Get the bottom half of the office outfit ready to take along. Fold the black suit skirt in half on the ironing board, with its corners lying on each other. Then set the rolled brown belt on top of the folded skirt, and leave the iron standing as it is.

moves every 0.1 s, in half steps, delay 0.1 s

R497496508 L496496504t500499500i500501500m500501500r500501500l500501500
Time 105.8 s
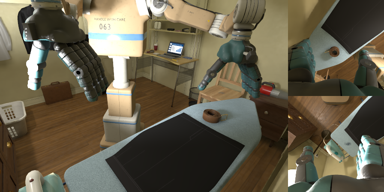C527 R448540348500600499599500489156t500404681i543593684m514593684r486593684l457593684e420498424 L585560394500600500401500511156t500597680i543407683m514407683r486407683l457407683e601508475

R497500508500500496500t500506500i500494500m500494500r500494500l500494500 L495496509498504496500t500494500i500506500m500506500r500506500l500506500
R499506508501502492500t500511500i500489500m500489500r500489500l500489500 L493498513493512493500t500488500i500512500m500512500r500512500l500512500
R499516510503504488500t500511500i500489500m500489500r500489500l500489500 L487504524491518489500t500488500i500512500m500512500r500512500l500512500
R499526512500504486500t500510499i500489500m500489500r500489500l500489500 L480508537488518487500t500489500i500511500m500511500r500511500l500511500
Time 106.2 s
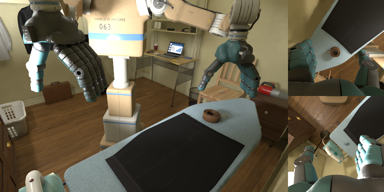C527 R448542348504600500599496488149t500410682i543586684m514586684r486586684l457586684e419500425 L584560395503600497401504517149t500590681i543415684m514415684r486415684l457415684e602507477

R502534514498504486500t500509499i500489500m500489500r500489500l500489500 L475510543489518489500t500490499i500511500m500511500r500511500l500511500
R504538514496504486500t500510499i500489500m500489500r500489500l500489500 L475510545491518489500t500490500i500511500m500511500r500511500l500511500
R505536511494504487500t500510499i500490499m500490499r500490499l500490499 L475512543493518489500t500490500i500511500m500511500r500511500l500511500
R505538511494504487500t500510499i500490499m500490499r500490499l500490499 L477514543493518491500t500490500i500511500m500511500r500511500l500511500
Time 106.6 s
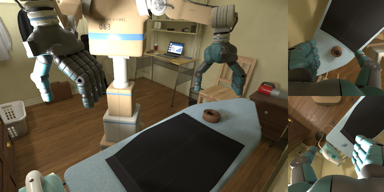C527 R449550350514599498598486485126t500421681i543573684m514573684r486573684l457573684e416509427 L579563403512599488406515529125t500578681i543428684m514428684r486428684l457428684e606500486

R505536511496502486500t500511500i500496500m500496500r500496500l500496500 L477514543493518491500t500490500i500504500m500504500r500504500l500504500
R505536511496502486500t500505500i500495500m500495500r500495500l500495500 L477514543493520491500i500504500m500504500r500504500l500504500
R503536512494504487500t500505500 L475514543493520493500t500497500i500502500m500502500r500502500l500502500
R503538512494504487500t500502500i500498500m500498500r500498500l500498500 L477514543495520493500t500497500
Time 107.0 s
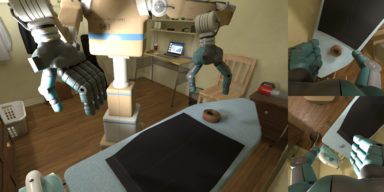C527 R451558352524597495596476483109t500430680i543566684m514566684r486566684l457566684e414519431 L574568411517597481412524542109t500569681i543435684m514435684r486435684l457435684e607493492

R503536510494504487500t500510500i500496500m500496500r500496500l500496500 L477516543495520494500i500501500m500501500r500501500l500501500
R503536510496504486500t500502500i500499500m500499500r500499500l500499500 L477516541498520496500t500491500i500503500m500503500r500503500l500503500
R503538510496502486500t500508500i500496500m500496500r500496500l500496500 L477518541498520496500t500500499i500500499m500500499r500500499l500500499
R503538510496502484500t500499500i500501500m500501500r500501500l500501500 L479520541498520498500t500494500i500503500m500503500r500503500l500503500
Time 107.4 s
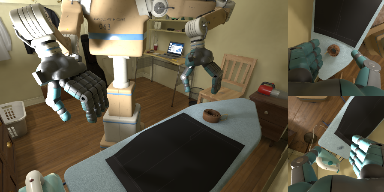C527 R452565353532594491593467481102t500435680i543563683m514563683r486563683l457563683e412529436 L569572418518595476419529552105t500567681i543436684m514436684r486436684l457436684e608489497

R501538510496504486500 L481522540498522500500t500502500i500499500m500499500r500499500l500499500
R501536508496504486500t500497500i500501500m500501500r500501500l500501500 L480522539500524500500
R501536508496504486500 L480522537498524502500t500502500i500499500m500499500r500499500l500499500
R501538508496504486500 L482524536497524506500
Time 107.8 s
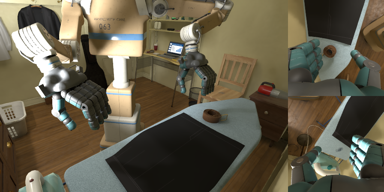C527 R453574354541590488588457480102t500435680i543563684m514563684r486563684l457563684e410536441 L565577426515595471430530564102t500565681i543437684m514437684r486437684l457437684e608488503

R501538506496504486500 L484526536497524506500
R501538506496504486500 L482528534495524507500
R499538508496504486500 L482530534489524507500
R501536508496504486500 L482532534485524506500
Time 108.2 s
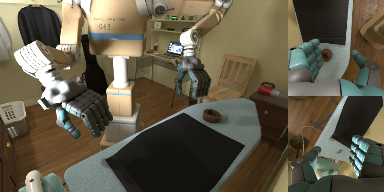C527 R454584355551585485582447479103t500434680i543563684m514563684r486563684l457563684e408542445 L560585433504594465443531576103t500566681i543437684m514437684r486437684l457437684e608483508

R501536506496502486500 L482532534482522502500
R499536506496502486500 L484532534480518498500
R499534506497504488500 L485530530479514492500
R499530506497504488500 L485528526480510486500
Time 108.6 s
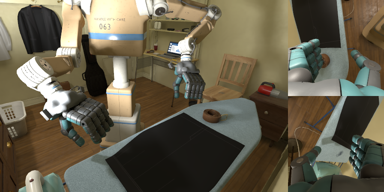C527 R455592356558579482576439478103t500434680i543563684m514563684r486563684l457563684e405546449 L557592440497588452455541579103t500566681i543437684m514437684r486437684l457437684e604496528

R498528504497504490500 L485526524484508484500
R496528504497502490500 L482526522484506482500
R498526502497502490500 L484528520486504480500
R498524504497504490500 L484526522485504478500
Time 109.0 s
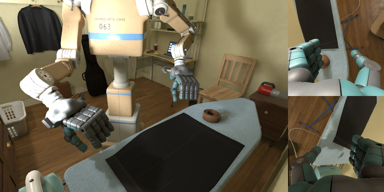C527 R455598356563575479571434478103t500434680i543563684m514563684r486563684l457563684e404549452 L554597443503582442465555576103t500566681i543437684m514437684r486437684l457437684e581521556

R500520504497504488500 L486520518485504474500
R500514504497502488500 L490514515485504472500
R500504502499502492500 L493508509490502481500
R500498502
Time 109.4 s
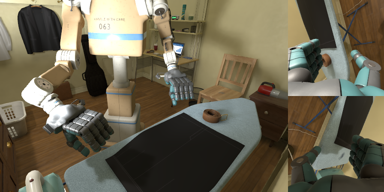C527 R455603356569568476565427478103t500434680i543563684m514563684r486563684l457563684e402550454 L552603447518572432481570569103t500566681i543437684m514437684r486437684l457437684e545535572

hold
hold
L498496502500500500500
hold
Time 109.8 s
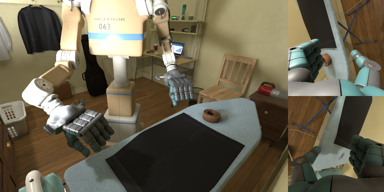C527 R455603356569568476564427478103t500434680i543563684m514563684r486563684l457563684e402551454 L553603447518571432482570569103t500566681i543437684m514437684r486437684l457437684e540536572

R494496505
R493494507
hold
hold
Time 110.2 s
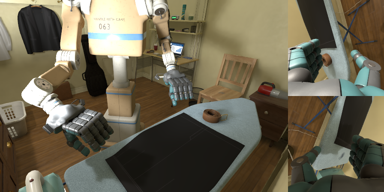C527 R455603357569568476564427478103t500434680i543563684m514563684r486563684l457563684e402551455 L552603447519571432482570569103t500566681i543437684m514437684r486437684l457437684e539536573

hold
R498500502 L498500502
R498512502e500514496 L498514502e506518497
R498530502e500532496 L498530502e508536497
R498542504e500542496 L498542502e506546497
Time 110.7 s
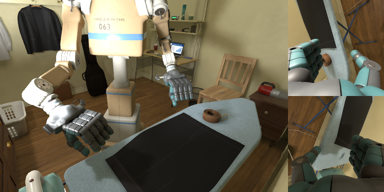C527 R455604357569568476564427478103t500434680i543563684m514563684r486563684l457563684e402552455 L552604447518571432482570569103t500566681i543437684m514437684r486437684l457437684e540537572

R498540502e500540496 L498540502e504544498
R498530502e500536496 L498532502e506540497
R498514502e500522496 L498516502e506524497
hold
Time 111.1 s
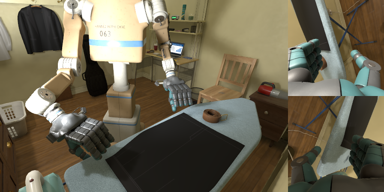C527 R455614357569568476564427477103t500434680i543563684m514563684r486563684l457563684e402561455 L552613447518571432482570569103t500566681i543437684m514437684r486437684l457437684e540546572

L498496502
hold
hold
R506512501 L499512494498500500500
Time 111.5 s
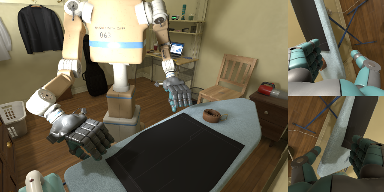C527 R455614357569568476564427478103t500434680i543563684m514563684r486563684l457563684e402562455 L552614447519571432482570569103t500566681i543437684m514437684r486437684l457437684e540547572

R518526500 L502524484
R536536494 L508534465
R547536487 L513536452
R545530485498500502500 L513532454
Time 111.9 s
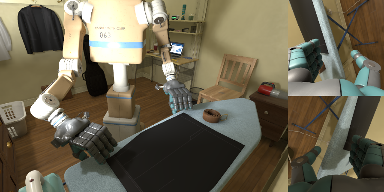C527 R459619356570568476564427477103t500434680i543563684m514563684r486563684l457563684e404560453 L553619442518570431482571568103t500566681i543437684m514437684r486437684l457437684e541551568

R533522490 L508524465
R520514496 L502516482
R506512501 L499512494
R502512504 L500512498
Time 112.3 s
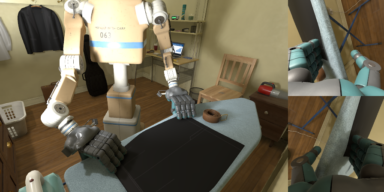C527 R467625353569568476565427478103t500434680i543563683m514563683r486563683l457563683e408555447 L555624434518570431482571568104t500566681i543436683m514436683r486436683l457436683e544558561

R502510504502500502500 L500510498i500502500m500502500r500502500
hold
Li500503500m500503500r500503500
R500508504 Li500504501m500504501r500504501
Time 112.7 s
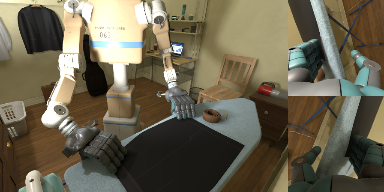C527 R467625353570567475563425479104t500434680i543565683m514565683r486565683l457564683e408553445 L555625434519569430482573566106t500566681i543435683m514435683r486435683l457435683e544558560

Ri500498501m500498501r500498501
Ri500497501m500497501r500497501 Li500504501m500504501r500504501
Li500505501m500505501r500505501
hold
hold
Ri500496500m500496500r500496500
Li500505501m500505501r500505501
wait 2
Lr500505501
Ri500496501r500496501 Li500505501m500505501
Rm500496501 Li500506500m500506500r500506500
hold
Rt500502500i500495500m500495500r500498500l500497500 Lt500498500i500505500m500505500r500502500l500502500
R499504506t500504500i500498500m500498500l500498500 L498506502i500502500m500502500l500501500
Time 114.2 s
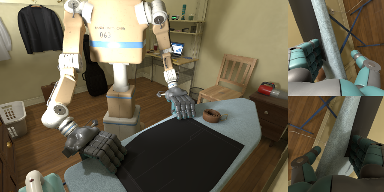C527 R467625353571566475563425479104t500434680i543564684m514564684r486564684l457564684e408553445 L555625434519568429482573566104t500566681i543437684m514437684r486436684l457437684e544558560

R497500508t500502500r500499500 L498502502t500492500i500504500m500504500r500504500l500503500
R493500511i500499500m500499500r500499500l500499500 L494500503t500497500i500505500m500505500r500501500l500505500
R492498515t500508500i500495500m500495500r500495500l500495500 L493498505t500496499i500505500l500505500
R490496517t500502500i500497500m500497500r500499500l500497500 L489498505t500496499i500506500m500506500l500506500
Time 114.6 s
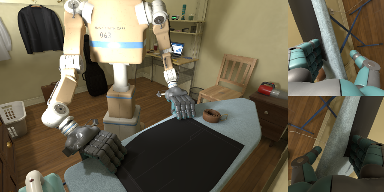C527 R467625353570567475564426478101t500436680i543563683m514563683r486563683l457563683e408555447 L555624433519569430481573566099t500562681i543437683m514437683r486437683l457437683e543558560

R488496517t500505500i500492500m500492500l500492500 L489496507
R486496518t500505500i500494500m500494500r500501500l500494500 L489496507t500495500r500499500
R488494516i500492500m500492500l500492500 L491496507t500494500i500508500m500508500l500508500
R488494516t500505500i500489500m500489500l500489500 L491494507i500511500m500511500l500511500
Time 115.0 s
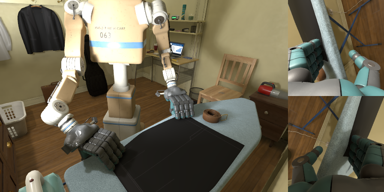C527 R465624355569568476564426478094t500440680i543560683m514560683r486561683l457560683e408559451 L553624434519570431482572567094t500559680i543439683m514439683r486439683l457439683e541559561

R487494514t500505500i500492500m500492500l500492500 L491494507t500495500i500503500m500503500r500503500l500503500
R487494514t500505500i500489500m500489500l500489500 L489496507t500487499i500506500m500506500r500506500l500506500
R487496514t500505500i500493500m500493500l500493500 L489496507t500495500
R489494513t500505500i500489500m500489500l500489500 L489494505t500495500i500510500m500510500r500510500l500510500
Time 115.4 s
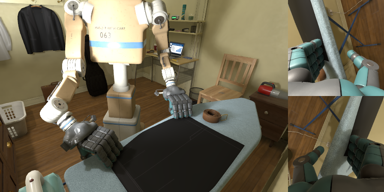C527 R464623357569568476564427478085t500445680i543556683m514556683r486556683l457556683e407561454 L552623434519570431482571568084t500553680i543443683m514443683r486443683l457443683e538559561

R489494513t500505500i500488500m500488500l500488500 L491494505t500495500i500512500m500512500r500512500l500512500
R489494513t500505500i500488500m500488500l500488500 L491494505i500512500m500512500r500512500l500512500
R489494511t500505500i500488500m500488500l500488500 L491496507t500493500i500502500m500502500r500502500l500502500
R489494511t500505500i500488500m500488500l500488500 L491496509t500485498i500504500m500504500r500504500l500504500
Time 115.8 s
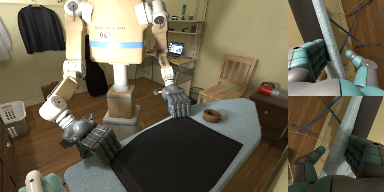C527 R462622360569568476564427478074t500450680i543550684m514550684r486550684l457550684e406564457 L550621434519570431482572567068t500546680i543453684m514453684r486453684l457453684e535560562

R489492513t500507500i500488500m500488500l500488500 L491496509t500496501i500504500m500504500r500499500l500504500
R489492513t500505499i500488499m500488499l500488499 L489494507t500496501i500511500m500511500l500511500
R491492511t500507500i500487499m500487499l500487499 L491494505t500497500i500503500m500503500r500503500l500503500
R493492509i500488499m500488499l500488499 L492494503t500488497i500506499m500506499r500506499l500506499
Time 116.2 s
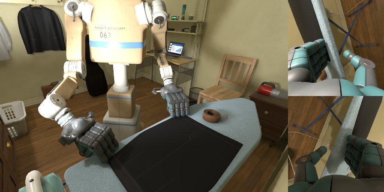C527 R460621362569568476565427478064t500455680i543545684m514545684r486545684l457545684e406566459 L548621435519570431482571568058t500540680i543456684m514456684r486455684l457456684e532560563

R497492506t500507500i500487499m500487499l500487499 L494494503t500496500i500504500m500504500r500504500l500504500
R498492504t500505500i500488499m500488499l500488499 L496494500t500496501i500509500m500509500r500509500l500509500
R498492504t500507500i500487499m500487499l500487499 L496494500t500498501i500512500m500512500r500512500l500512500
R499492506t500505500i500487499m500487499l500487499 L496494500t500497501i500512500m500512500r500512500l500512500
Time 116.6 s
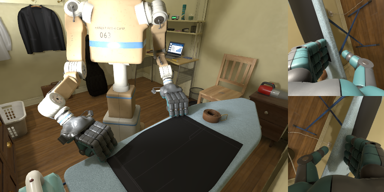C527 R459621363569568476565427478054t500461680i543541684m514541684r486541684l457541684e406567461 L547620435519570431482571568047t500534680i543461684m514461684r486461684l457461684e530560563

R499492506t500507500i500487499m500487499l500487499 L494494503t500494499i500502499m500502499r500502499l500502499
R499492506i500487499m500487499l500487499 Lt500486496i500505498m500505498r500505498l500505498
R497492506t500505500i500487499m500487499l500487499 L494498503t500497501i500505500m500500499r500500499l500505500
R497492506t500499500i500487499m500487499l500487499 L496494500t500497501i500511500m500499500r500499500l500511500
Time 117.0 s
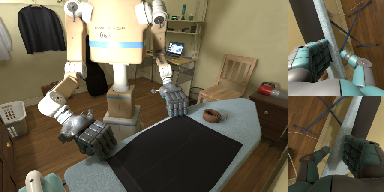C527 R459620364569568476565427478045t500466680i543537684m514537684r486537684l457537684e406567462 L547619435519570431482571568035t500527679i543467683m514467683r486467683l457467683e530560563

R498492504t500499500i500487499m500487499l500487499 L496492500t500501501i500500501m500500501r500500501l500500501
R498492504i500486499m500486499l500486499 L496492500t500497500i500501500m500501500r500501500l500501500
R498492504i500493499m500493499l500493499 L494492499t500496499i500502500m500502500r500502500l500502500
R498492504i500493499m500493499l500493499 L496492498
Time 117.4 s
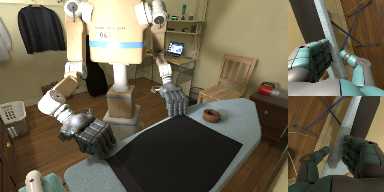C527 R459618364569568476565427478042t500466680i543534684m514534684r486535684l457534684e406568462 L546618435519571432482571568033t500527680i543468684m514468684r486468684l457468684e529560562

R500492502i500493499m500493499l500493499 L498492498t500496499
R502492502i500493499m500493499l500493499 L500492496
R502492502 L500492496i500501500m500501500r500501500l500501500
R500490502 L500488498
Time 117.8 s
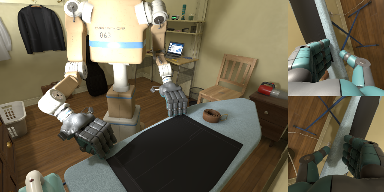C527 R459617364569568476565427478044t500466680i543536684m514536684r486536684l457536684e406568462 L546618434519571432481571568030t500526680i543470683m514470683r486470683l457470683e529561562

R498488502i500493499m500493499l500493499 L498486498t500496499
R498488502 L498484500t500495499
R496488504t500506499i500495499m500495499r500495499l500495499 L498482500
R496486502t500514496i500491498m500492498r500491498l500492498 L498482500i500501500m500501500r500501500l500501500
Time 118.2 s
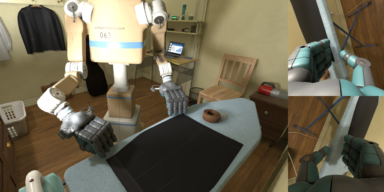C527 R459616364569568476565427478044t500466680i543536684m514536684r486536684l457536684e406568462 L546616434518571432481571568031t500527680i543471683m514471683r486471683l457471683e530561562

R496484502t500502500i500496499m500496499r500496499l500496499 L498478502t500493498
R498482502i500495500m500495500r500495500l500495500 L498476502t500493498
R500478502i500496500m500496500r500496500l500496500 L500480502t500493498
R502472500t500497501 L502474498
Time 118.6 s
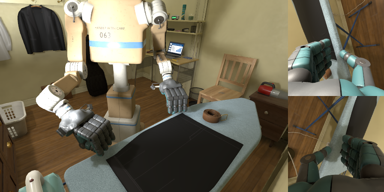C527 R459613364569568476564427478034t500470680i543530683m514530683r486530683l457530683e406568463 L546613434518571432481571568029t500526680i543472683m514472683r486472683l457472683e530560562

R504466498i500495500m500495500r500495500l500495500 L504464496
R505460493i500496500m500496500r500496500l500496500 L505456491
R505458493i500496500m500496500r500496500l500496500 L509456489
R505470493i500496500m500496500r500496500l500496500 L506476495t500496499i500501500m500501500r500501500l500501500
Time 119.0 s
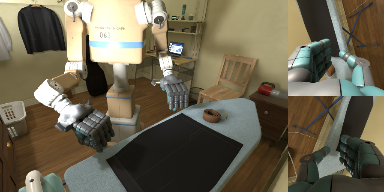C527 R460606363569568476564427478032t500467681i543525683m514525683r486525683l457525683e406567462 L546605433518570431481571568026t500523679i543472683m514472683r486472683l457472683e536559562

Ri500496500m500496500r500496500l500496500 Lt500496499i500502499m500502499r500502499l500502499
Ri500496500m500496500r500496500l500496500 L496496504500500500500t500498501i500505500m500505500r500505500l500505500
Ri500496500m500496500r500496500l500496500
Ri500496500m500496500r500496500l500496500 Lt500498502
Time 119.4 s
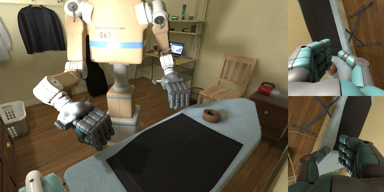C527 R460604363569568476565427478027t500467681i543520683m514520683r486520683l457520683e407567461 L547604432518571432481571568020t500520679i543475683m514475683r486475683l457475683e540559561

Ri500496500m500496500r500496500l500496500 L500498502t500497501i500504500m500504500r500504500l500504500
Ri500496500m500496500r500496500l500496500 Lt500496500i500504500m500504500r500504500l500504500
R500496502i500496500m500496500r500496500l500496500 Lt500495500i500504500m500504500r500504500l500504500
R500496500i500496500m500496500r500496500l500496500 Lt500495500i500504500m500504500r500504500l500504500
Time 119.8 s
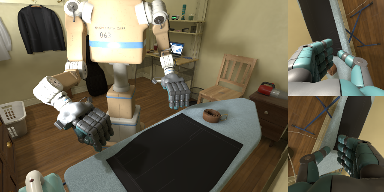C527 R460604363569568476564427478023t500467681i543516683m514516683r486516683l457516683e407567461 L547604432518571432481571568013t500518680i543479683m514479683r486479683l457479683e541559561

Ri500496500m500496500r500496500l500496500 Lt500495500i500504500m500504500r500504500l500504500
Ri500496500m500496500r500496500l500496500 Lt500495500i500504500m500504500r500504500l500504500
Ri500496500m500496500r500496500l500496500 Lt500496500i500504500m500504500r500504500l500504500
Ri500496500m500496500r500496500l500496500 Lt500497500i500504500m500504500r500504500l500504500
Rt500509497i500498499m500498499r500498499l500498499 Li500504500m500504500r500504500l500504500
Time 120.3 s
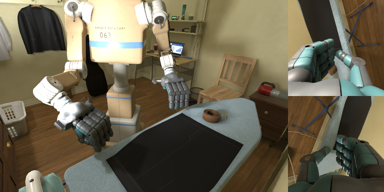C527 R461604362569568476564427478017t500467681i543510683m514510683r486510683l457510683e407566460 L547604432518571432481571568002t500512680i543485683m514485683r486485683l457485683e541559561

Rt500519495i500495498m500495498r500495498l500495498 Li500504500m500504500r500504500l500504500
Rt500505500i500499500m500499500r500499500l500499500 Li500504500m500504500r500504500l500504500
Rt500502501i500499501m500499501r500499501l500499501 Li500504500m500504500r500504500l500504500
Rt500500502 Li500501500m500501500r500501500l500501500
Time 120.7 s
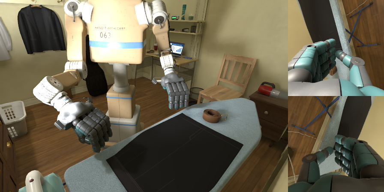C527 R461604362569568476564427478005t500476679i543507683m514507683r486507683l457507683e407566460 L547604432518571432481571568000t500511680i543490683m514490683r486490683l457490683e541559561

Rt500502501 Lt500490496i500503499m500503499r500503499l500503499
Lt500481491i500506497m500506497r500506497l500506497
Rt500504500 Lt500477487i500509496m500509496r500509496l500509496
Rt500504500 Lt500481490i500508497m500508497r500508497l500508497
R498498502t500500501i500512500m500512500r500512500l500512500 L498498504t500488493i500503498m500503498r500503498l500503498
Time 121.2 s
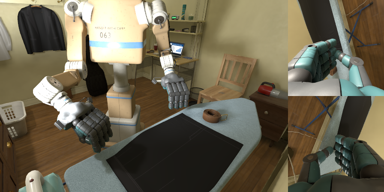C527 R461604362569568476564427478003t500478680i543507683m514507683r486507683l457507683e407566460 L547604432518571432481571568000t500506678i543491682m514491682r486491682l457491682e541559561

R494502503t500493500i500517500m500517500r500517500l500517500 L499500506t500512501i500485502m500484502r500484502l500485502
R490504501t500487500i500515499m500515499r500515499l500515499 L499504508t500541503i500463502m500465502r500465502l500463502
R490504501t500483500i500519500m500519500r500519500l500519500 L499504510t500550503i500456501m500457501r500457501l500456501
R490504499500500498500t500480500i500521500m500521500r500521500l500521500 L501504510m500469500r500469500
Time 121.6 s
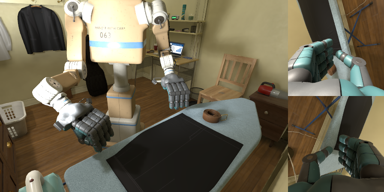C527 R460605362569568476564427478023t500473680i543522683m514522683r486522683l457522683e406566460 L547605433518571432481571568023t500520680i543471685m514471685r486471685l457471685e540558561

R490504501t500479500i500523500m500523500r500523500l500523500 L501504510t500532499i500480499m500479499r500479499l500480499
R490506501t500478500i500521500m500521500r500521500l500521500 L501504508i500491499l500491499
R490504501498500498500t500480500i500518500m500518500r500518500l500518500 L499504508t500510499m500496500r500496500
R490504499 L499504508
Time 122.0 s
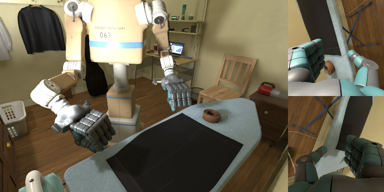C527 R458607362570568476564426478063t500455681i543544683m514544683r486544683l457544683e405566460 L548606435518571432481571568083t500554681i543445684m514445684r486445684l457445684e540557563

R490504499 L499504510
R492504499 L501504510
R490506501 L501504510
R490506501500500498500 L501504508
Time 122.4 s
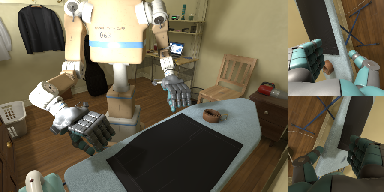C527 R456608361570567476563426479088t500442681i543556684m514556684r486556684l457556684e403566460 L548608436518571432482571568089t500559681i543444684m514444684r486444684l457444684e539556564

R490504499 L501504508
R492504499 L501502508
R492504499 L501502508
R492504499 L501504508
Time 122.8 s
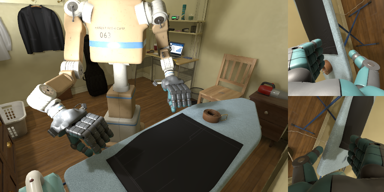C527 R455610361571566476563425479088t500441681i543556684m514556684r486556684l457556684e402566459 L549609438518571432481571568089t500559680i543444684m514444684r486444684l457444684e539555566

R492504499500500498500 L501504508
R494506499 L501504508
R494506497 L501504508
R494504497498500500500 L501504508
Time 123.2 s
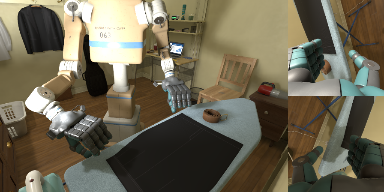C527 R453612360571566476562425479088t500441681i543556684m514556684r486556684l457556684e400565459 L549611439518571432481571568089t500559680i543444684m514444684r486444684l457444684e539554567

R494504497 L503504508
R493504495500500498500 L503504508
R495504494500500498500 L503502506
R495504494 L503502506
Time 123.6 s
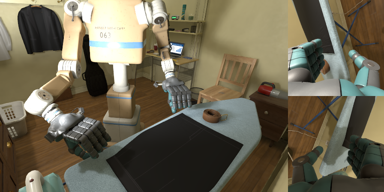C527 R452614358572565476562424479088t500441681i543556684m514556684r486556684l457556684e400564457 L550612440518571432481571568089t500559680i543444684m514444684r486444684l457444684e540553567

R497504494 L503504506
R499502492 L503504506
R501500490498500498500 L502504504
R509504489 L504510500
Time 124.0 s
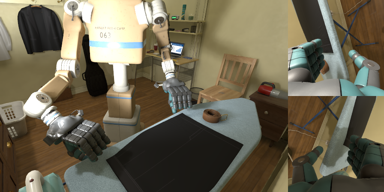C527 R452615356572565475561424479088t500441681i543556684m514556684r486556684l457556684e399563455 L551613441518571432482571568089t500559680i543444684m514444684r486444684l457444684e541552568

R521518490 L505522491
R539524489 L506528481
R551524486 L507528471
R554518482 L508520467
